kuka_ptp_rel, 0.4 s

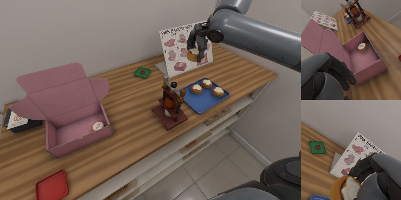R joints 38 91 -26 119 69 -71 45, 583 -352 1174, 3 -7 -100, 100 -5 4, 55, tips 17 9 124, 27 81 125, 6 81 124, -13 40 65. L joints 19 96 -16 94 129 -74 -65, 497 439 1077, 0 1 -100, -36 93 1, 32, tips 16 -22 123, 26 -71 124, 6 -70 125, -15 -71 121. Torso joints 712. Base. Head -17 47. Camera 126 -23 1466, 65 -19 -73, -29 -96 0

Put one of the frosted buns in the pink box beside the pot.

R: PTP_REL {A1 8.81, A2 -9.97, A3 -3.77, A4 3.81, A5 -1.85, A6 -5.95, A7 -0.91}
R: GRIP(53.1)
L: PTP_REL {A1 -0.06, A2 0.06, A3 0.03, A4 0.02, A5 0.06, A6 0.04, A7 -0.04}
L: GRIP(31.3)
